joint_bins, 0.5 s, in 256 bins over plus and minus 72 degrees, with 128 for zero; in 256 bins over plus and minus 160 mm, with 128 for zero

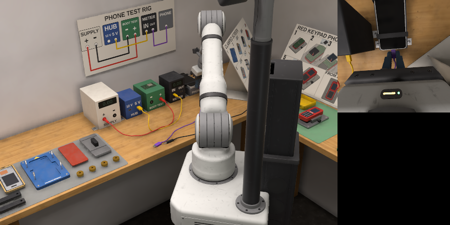R joints 79 48 83 22 35 -54, 233 -669 54, 26 -23 -94, -66 -75 0, 11. Torso joints 450. Base. Camera -111 1157 976, 23 -84 -50, -97 -24 -4

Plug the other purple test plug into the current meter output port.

128 128 128 127 129 129 70 128 128 128 128
